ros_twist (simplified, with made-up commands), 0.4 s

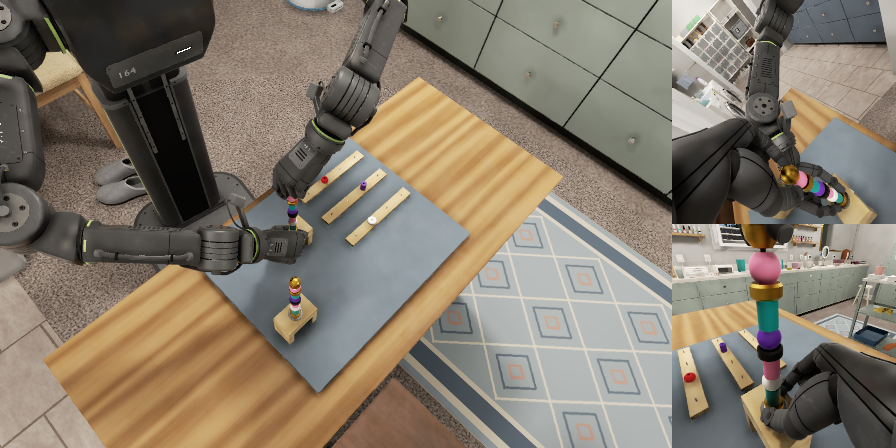R 508 52 86, -42 49 -76, 75 66 1, 8, tips 17 23 104, 14 49 104, 5 38 52, -8 36 47, -18 35 43. L 502 56 231, 0 1 -100, -1 100 1, 11, tips 13 -23 104, 12 -58 105, 6 -36 54, -8 -33 49, -18 -33 44. Base. Camera 873 -192 892, -36 35 -87, 61 79 7

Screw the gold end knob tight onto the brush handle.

right_twist: {linear: {x: -0.001, y: 0.001, z: 0.000}, angular: {x: 0.00, y: 0.00, z: 0.00}}
right_gripper: {position: 0.000}
right_thumb: {thumb_x: 0.000, thumb_y: 0.000, thumb_z: 0.000}
right_index: {index_x: 0.000, index_y: 0.000, index_z: 0.000}
right_middle: {middle_x: 0.000, middle_y: 0.000, middle_z: 0.000}
right_ring: {ring_x: 0.000, ring_y: 0.000, ring_z: 0.000}
right_little: {little_x: 0.000, little_y: 0.000, little_z: 0.000}
left_twist: {linear: {x: -0.003, y: 0.000, z: -0.001}, angular: {x: 0.01, y: 0.00, z: 1.87}}
left_gripper: {position: 0.014}
left_thumb: {thumb_x: 0.000, thumb_y: 0.003, thumb_z: 0.000}
left_index: {index_x: 0.000, index_y: 0.000, index_z: 0.000}
left_middle: {middle_x: -0.001, middle_y: 0.002, middle_z: 0.015}
left_ring: {ring_x: 0.000, ring_y: -0.001, ring_z: 0.010}
left_little: {little_x: 0.000, little_y: 0.000, little_z: 0.010}
cmd_vel: {linear: {x: 0.000, y: 0.000}, angular: {z: 0.000}}
